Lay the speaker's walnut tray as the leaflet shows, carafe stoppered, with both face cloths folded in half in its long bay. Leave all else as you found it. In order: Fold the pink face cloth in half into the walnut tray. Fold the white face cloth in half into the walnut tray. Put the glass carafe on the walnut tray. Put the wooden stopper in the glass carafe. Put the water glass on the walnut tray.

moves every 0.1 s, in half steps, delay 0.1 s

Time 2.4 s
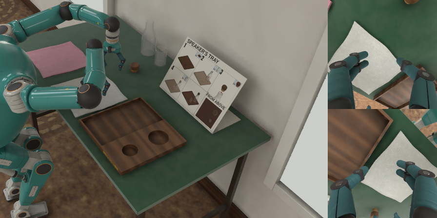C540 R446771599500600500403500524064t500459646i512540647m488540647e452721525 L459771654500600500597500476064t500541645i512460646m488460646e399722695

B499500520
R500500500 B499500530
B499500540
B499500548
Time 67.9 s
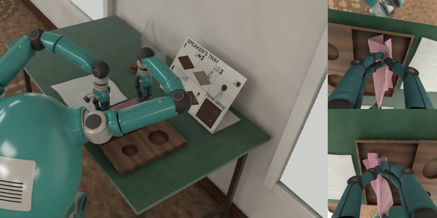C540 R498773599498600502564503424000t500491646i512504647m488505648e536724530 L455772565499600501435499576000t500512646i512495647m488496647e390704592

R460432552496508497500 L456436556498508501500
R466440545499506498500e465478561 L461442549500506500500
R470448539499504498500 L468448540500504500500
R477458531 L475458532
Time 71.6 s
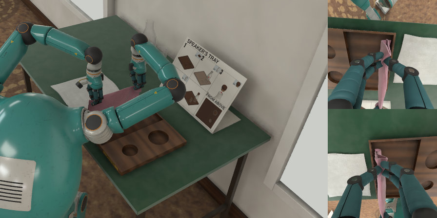C540 R493765605500600500560500420000t500491646i512504647m488505648e531719542 L449765573500600500439500580000t500511646i512495647m488496647e379702597

R521542474 L515546480
R524542471 L519546475
R525542468 L522544472
R526542466 L523540469
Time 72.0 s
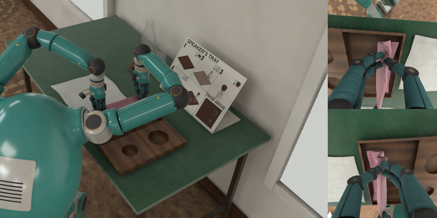C540 R498775599500600500560500420000t500491646i512504647m488505648e534723535 L453775568500600500439500580000t500511646i512495647m488496647e384706596

R527540463 L522538467
R528540465 L522538467
R525538468 L523536469
R522532472 L520532473
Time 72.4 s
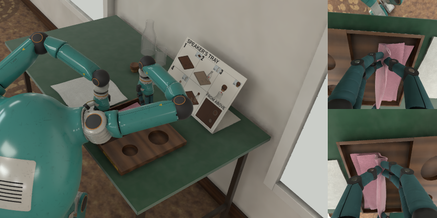C540 R503784591500600500560500420000t500491646i512504647m488505648e538727526 L458784561500600500439500580000t500511646i512495647m488496647e392709593

R518526474 L517526476
R517522479e504504471 L517520479
R516518482e501498475 L513516481
R513512485e501500479 L510514484
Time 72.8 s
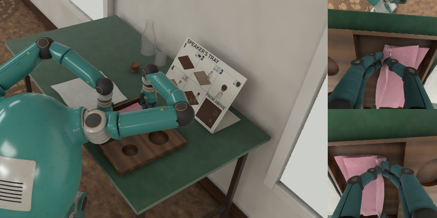C540 R507789586500600500560500420000t500491646i512504647m488505648e539729518 L462789555500600500439500580000t500511646i512495647m488496647e398713589

R508508489e502506486 L508510489
hold
hold
R500500500 L499500498500502500500
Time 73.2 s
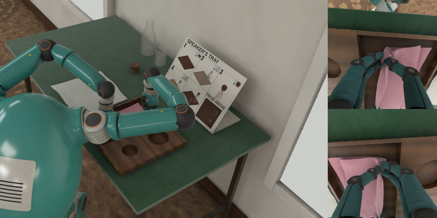C540 R509791584500600500560500420000t500491646i512504647m488505648e539730515 L463791554500600500439500579000t500511646i512495647m488496647e400714588

hold
hold
hold
R501502502t500523487i500485491m500481490 L498504501t500477487i500516490m500518490
R499504503t500508494i500498496m500496495 L498506501t500491494i500502496m500503496
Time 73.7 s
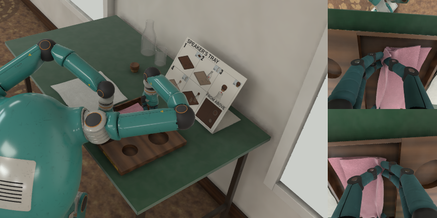C540 R509791584500600500560500420000t500491646i512504647m488505648e539730515 L463791554500600500440500580000t500511646i512495647m488496647e400714588

R497504504t500491499i500514500m500513499 L497504504t500507499i500487499m500486499
R497502504t500484500i500519500m500518499 L495502504t500514500i500482500m500482500
R497500504t500482501i500520501m500519500 L496502506t500516501i500482500m500480500
R495500504t500489501i500511501m500512500 L498500505t500514501i500489500m500487500
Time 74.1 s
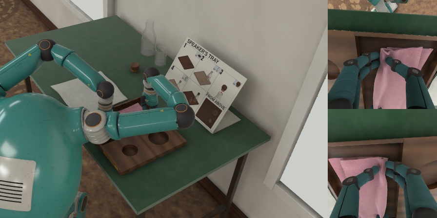C540 R508792585500600500560500420020t500481645i512517646m488517646e539729516 L462792554500600500440500580019t500519645i512482646m488483646e400714588

R496500506t500497500i500504500m500504500 L496500506t500509501i500496500m500495500
R496500506 L496500506t500506501
R495500504i500499500 L496500506
R495500504t500501500 L495502504t500501500m500501500
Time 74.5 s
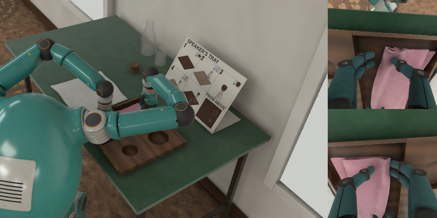C540 R507792586500600500560500420033t500474645i512524646m488525646e539729518 L462791555500600500440500580037t500529646i512475646m488475646e399714589

R496500506 L495502504
L498500505t500499500
R499500503 Lt500498500
hold
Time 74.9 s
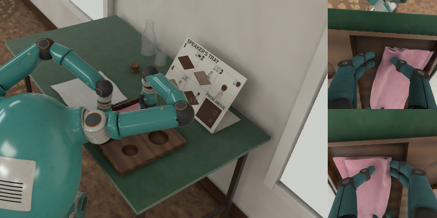C540 R507792587500600500560500420032t500475645i512524647m488524646e539729519 L461792556500600500440500580036t500529645i512475646m488476646e398714590

Lt500498500
Lt500498500
R500498500 L500498500
R500486500 L500488500t500498500
R500472500 L500472500t500498501
R500450500 L500450500
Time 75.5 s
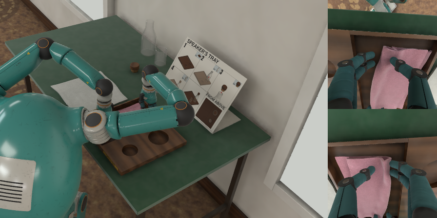C540 R507789587500600500560500420032t500475645i512524647m488524646e539729519 L461790557500600500440500580033t500525645i512475646m488476646e398713590

R498430501t500495500i500505500m500504500 L498430501t500505500i500495500m500495500
R492422506t500487500i500513500m500513500 L494422505t500514499i500487500m500487500
R482428518t500485500i500516500m500515500 L485426514t500516499i500485500m500485500
R468448535i500512500 L470446530t500511500
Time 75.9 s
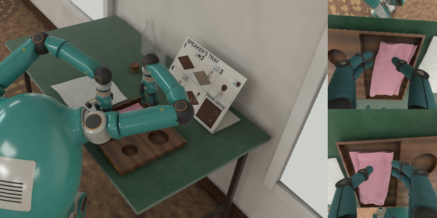C540 R506774588500600501560501420047t500467646i512531647m488531646e539728520 L460775557500600500440500580048t500533646i512468646m488469647e394707589

R455470550 L454470544500500500500
R445490561 L445490553
R439504567 L439504558
R438510565 L440510555500500500500
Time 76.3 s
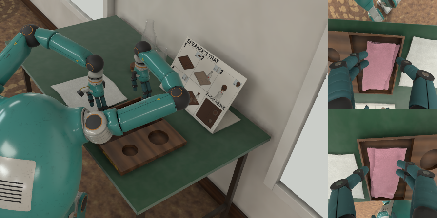C540 R495769599500600500560500420063t500460645i512540647m488539646e535723534 L450769567500600500440500580063t500541646i512460646m488461646e383703595

R444510560e466488569 L444510551
R458508547e472494553 L459508539
R473506531e480498536 L473506526
R486502513 L486502513
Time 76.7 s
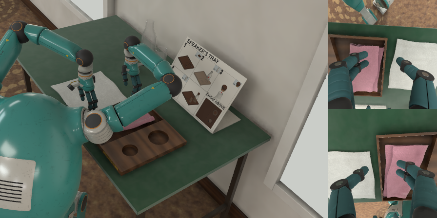C540 R484771611500600500560500420063t500459645i512540647m488539646e527719549 L439771578501600500440500580064t500541646i512460646m488461646e370704603

L497500504500500500500
R500500500500502500500
hold
L500500500
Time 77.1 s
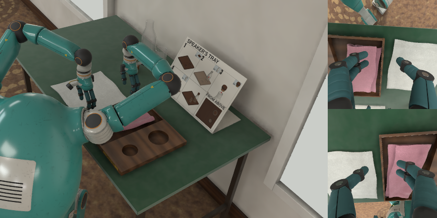C540 R483771612500600500559500419063t500459645i512540647m488539646e526719551 L438771578501600500440500580064t500541646i512460646m488461646e368704604

hold
B503504500
B509510499
B516516499
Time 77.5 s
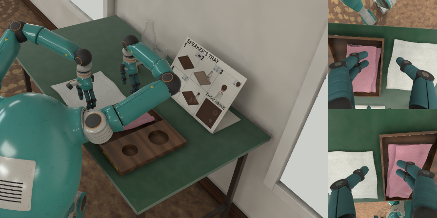C540 R483771613500600500559500419063t500459645i512540647m488540646e525719552 L437771579500600500440500580064t500541646i512460646m488461646e368704604

B522523499
B526528499
B529531498
B531532498
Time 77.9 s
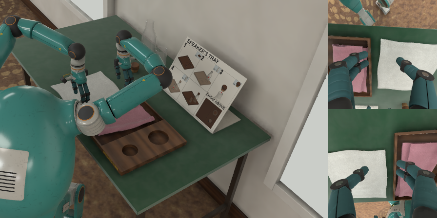C540 R473771624500600500559500419063t500459645i512540647m488540646e518719561 L428771591501600500440500580064t500541646i512460646m488461646e360704614

B531533498
B530532498
B527529498
B523524499
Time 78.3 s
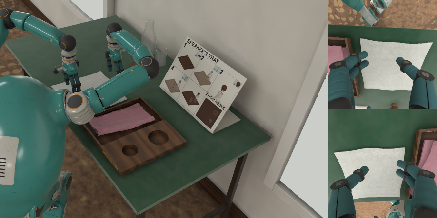C540 R462771639500600500558500419063t500459645i512540647m488540646e505719576 L416771606501600500441500581064t500541646i512460646m488461646e348704630

B518519499
B513514499
B507507499
hold
